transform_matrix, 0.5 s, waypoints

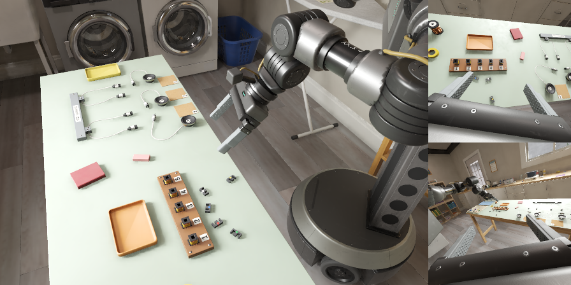R 439 -97 315, 15 98 -14, 99 -15 -3, 110. L 462 557 179, 57 32 -76, 50 -87 1, 110. Camera 258 1101 654, 28 -70 -66, -93 -37 0
right matrix: 0.049 0.988 0.147 0.439 0.134 -0.152 0.979 -0.097 0.990 -0.028 -0.140 0.315; gripper: 0.110
left matrix: 0.654 0.500 0.567 0.462 0.387 -0.866 0.317 0.557 0.650 0.012 -0.760 0.179; gripper: 0.110

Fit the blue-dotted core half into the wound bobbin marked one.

right matrix: 0.048 0.988 0.147 0.439 0.133 -0.152 0.979 -0.097 0.990 -0.028 -0.139 0.315
left matrix: 0.584 0.699 0.413 0.474 0.569 -0.716 0.405 0.564 0.578 -0.002 -0.816 0.113
